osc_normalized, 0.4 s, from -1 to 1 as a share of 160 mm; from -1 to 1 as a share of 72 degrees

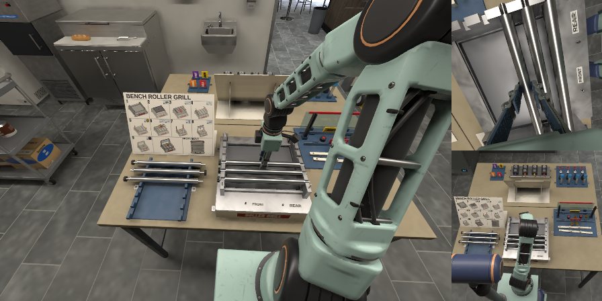R 444 10 122, 0 1 -100, -100 -1 0, 27. Base. Head 3 50. Camera -3 139 716, 64 3 -76, 5 -100 0

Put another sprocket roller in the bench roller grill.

[0.003, 0.000, 0.048, 0.000, 0.000, 0.000, 0.44, 0.000, 0.000, 0.000, 0.000, 0.000]
